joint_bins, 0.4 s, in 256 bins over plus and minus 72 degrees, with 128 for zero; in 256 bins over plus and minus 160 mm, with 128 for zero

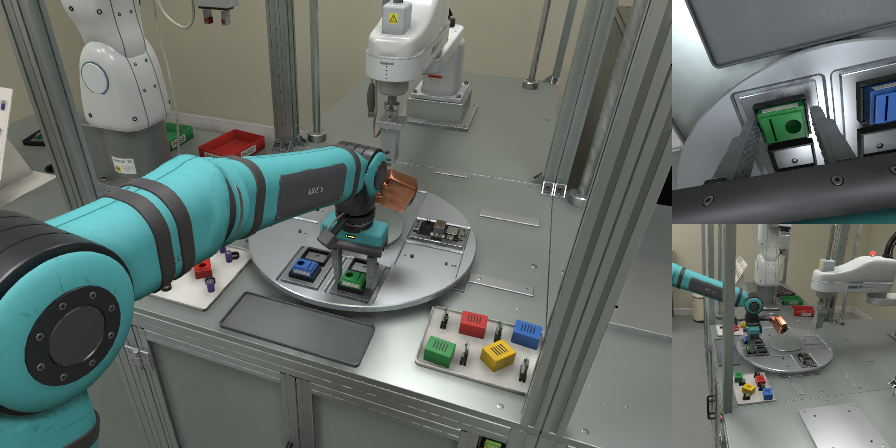R joints 28 13 95 0 72 -7, 687 -338 58, 0 0 -100, 36 93 0, 53. Base. Camera -47 -308 647, 84 0 -54, 0 -100 0

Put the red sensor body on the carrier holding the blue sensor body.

124 125 122 128 136 126 122 128 128 128
